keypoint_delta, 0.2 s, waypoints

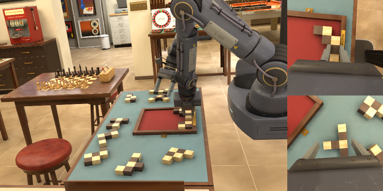R 49 502 1450, -40 87 -28, -58 0 82, 97. L 146 517 1183, 7 86 50, 99 0 -15, 26. Base. Camera 550, -3 33 94, 99 10 0

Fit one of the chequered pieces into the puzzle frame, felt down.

R500515500500500500500500500 L500500500491501502509501499 B500500500
